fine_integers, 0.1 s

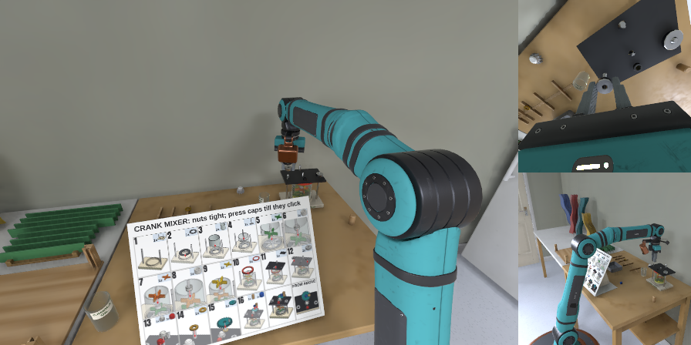R 765 195 981, 0 0 -100, -12 -99 0, 28. Base. Camera -66 252 1393, 88 6 -47, 7 -100 -1
76494,19514,98112,31354,-1914,-41,2836,0,0,0

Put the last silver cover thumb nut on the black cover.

76480,19507,96378,31354,-1914,-42,1886,3,-14,-2
